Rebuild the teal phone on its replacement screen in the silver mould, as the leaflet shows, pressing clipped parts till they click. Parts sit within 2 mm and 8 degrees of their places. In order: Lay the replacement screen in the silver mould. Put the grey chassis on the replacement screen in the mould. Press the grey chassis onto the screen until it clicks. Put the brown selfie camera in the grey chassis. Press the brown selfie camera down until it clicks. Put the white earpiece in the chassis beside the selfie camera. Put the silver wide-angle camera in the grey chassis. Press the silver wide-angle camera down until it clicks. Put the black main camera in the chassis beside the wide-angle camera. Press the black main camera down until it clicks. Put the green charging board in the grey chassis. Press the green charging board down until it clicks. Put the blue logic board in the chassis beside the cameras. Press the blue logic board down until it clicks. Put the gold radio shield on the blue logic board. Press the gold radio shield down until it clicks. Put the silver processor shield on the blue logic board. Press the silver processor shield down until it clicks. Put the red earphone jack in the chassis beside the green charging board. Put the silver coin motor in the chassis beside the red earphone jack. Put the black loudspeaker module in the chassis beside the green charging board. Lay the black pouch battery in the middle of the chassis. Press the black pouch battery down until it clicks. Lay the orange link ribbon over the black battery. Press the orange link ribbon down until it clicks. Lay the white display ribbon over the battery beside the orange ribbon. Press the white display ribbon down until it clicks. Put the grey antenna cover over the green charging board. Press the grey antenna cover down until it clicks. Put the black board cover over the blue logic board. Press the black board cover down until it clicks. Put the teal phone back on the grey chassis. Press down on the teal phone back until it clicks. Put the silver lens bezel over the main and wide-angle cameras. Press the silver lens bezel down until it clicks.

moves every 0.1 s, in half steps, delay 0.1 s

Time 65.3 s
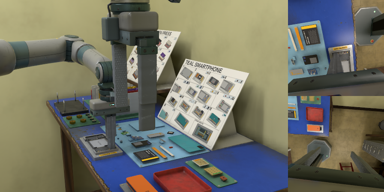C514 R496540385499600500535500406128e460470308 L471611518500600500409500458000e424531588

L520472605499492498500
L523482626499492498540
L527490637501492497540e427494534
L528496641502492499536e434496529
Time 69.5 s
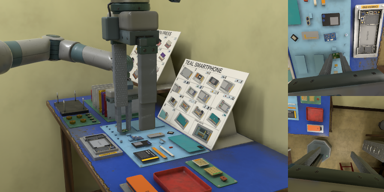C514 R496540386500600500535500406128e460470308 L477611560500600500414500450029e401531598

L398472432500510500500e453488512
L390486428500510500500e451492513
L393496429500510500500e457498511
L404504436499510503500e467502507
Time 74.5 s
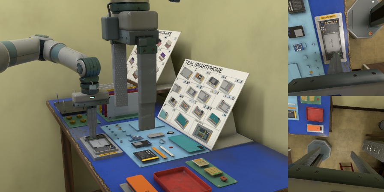C514 R496540386500600500535500406128e460470308 L451612542500600500409500458000e390532601

L498516501
hold
hold
hold
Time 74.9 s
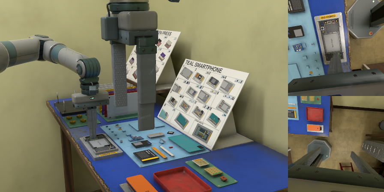C514 R496540385500600500535500406128e460470309 L451612542501600500409501457000e390532601

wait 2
L498502501
L500490500500498500500
L509480501499486503500
L518472502499472503500
L530472502498458505500
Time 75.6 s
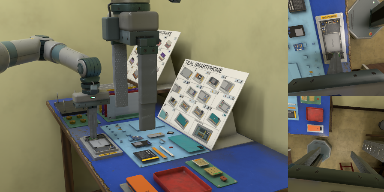C514 R496540386500600500535500406128e460470309 L452610543499600500412499453000e391531601

L537478502498452505540
L544486504498450507540e541488490
L546490505500450506540
L546492505500450506500
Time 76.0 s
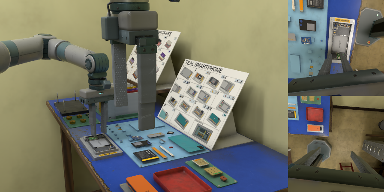C514 R496540386500600500535500406128e460470308 L458608543497600498427496432043e396530599

L546494503500450506500
L546496505500450506500
L546498505500450506500
L548500504500450506500
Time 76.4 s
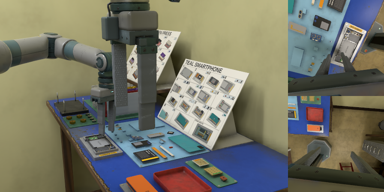C514 R496540385500600500535500406128e460470308 L465607544493600497447494415043e403529597

L548500504502450506500
L548498504503450508500
L546498505503450508500
L546498505503450508500e543496483
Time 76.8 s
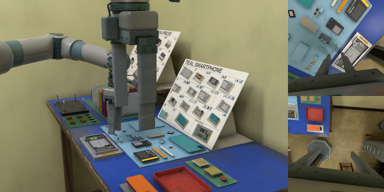C514 R496540385500600500535500406128e460470308 L473607545490599495472493404043e409530595

L546498505503450508500e544492480
L546498505503450508500
L548500504505450507500
L546502505505450507500
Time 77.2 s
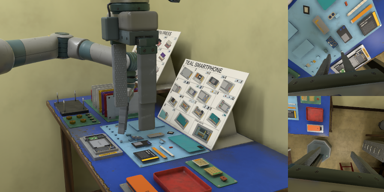C514 R496540385500600500535500406128e460470308 L480607546487599494498493400043e416529592

L546502505505450509500
L546504505505450509500
L546506505505450509500
L544510506505450509500
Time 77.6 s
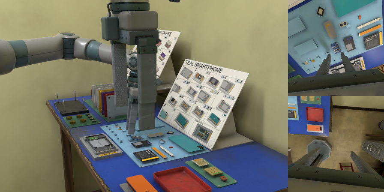C514 R496540385500600500535500406128e460470308 L488608547484598492525496403043e422529589

L540516505505452509500
L530520502505460507500
L520522502504470505500
L511516500503480503500
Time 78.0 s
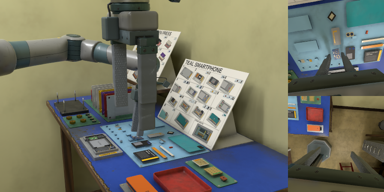C514 R496540385500600500535500406128e459470308 L493611547482598491546500411043e428531586

L503510501
hold
hold
hold
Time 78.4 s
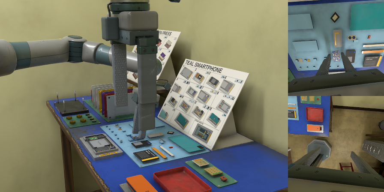C514 R496540385500600500535500406128e459470308 L494612547481598491550501414043e428532585

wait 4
L492500496500502500497
L487502492500502500496
L487502492500502500497
hold
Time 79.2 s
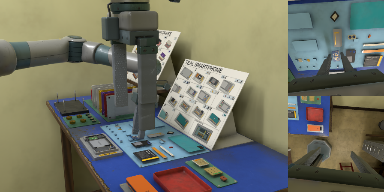C514 R496540385500600500535500406128e459470308 L493613547481598491550502413037e428532586

L495504498
L497506499
L497508499e507502495
Re505492502 Le505498496
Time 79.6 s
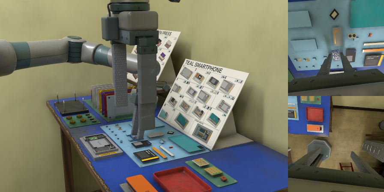C514 R496540385500600500535500406128e460470308 L492614546481598491549502413037e428532586

hold
hold
hold
hold
hold
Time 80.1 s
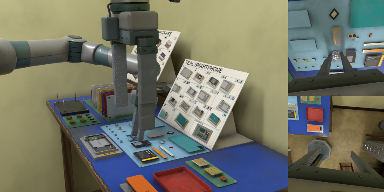C514 R496540385500600500535500406128e460469308 L492614546481598491549501413037e428532585

L498498501500500500497
L498498501500500500496
L498500501500500500497
hold
L498500501500500500497
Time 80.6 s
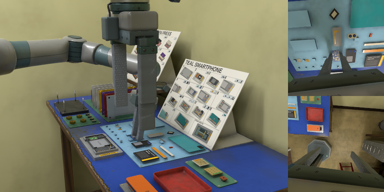C514 R496540385500600500535500406128e460469308 L492614546481598491549502413031e428532585

hold
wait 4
L497486499499500498500
L494472494501500497500
L478458478502502493500
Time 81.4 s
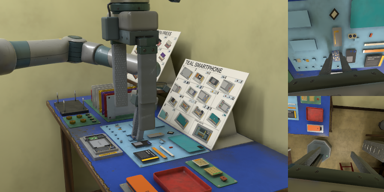C514 R496540385500600500535500406128e460469308 L492614546481598491549501413029e428531586

L456454458503504490500
L433462436504506488500
Re501498504 L415474421505506485500e465480521
L408486411507506485500
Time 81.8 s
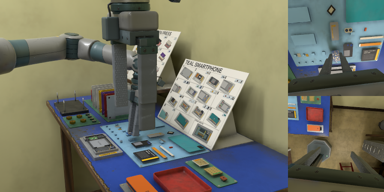C514 R496540385500600500535500406128e460469308 L486608540486599493548501412029e423528589

L403494409507506485500
L406498412505508485500
L412502418504508488500
L425508431502506489500
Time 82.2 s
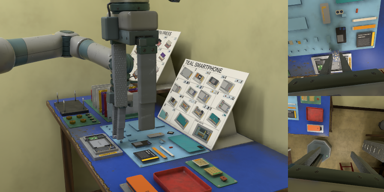C514 R496540385500600500535500406128e460469308 L472607526494600498545501410029e420527590

L440512443503504490500
L456516460e511506494
L472518476501502497500
L485514488
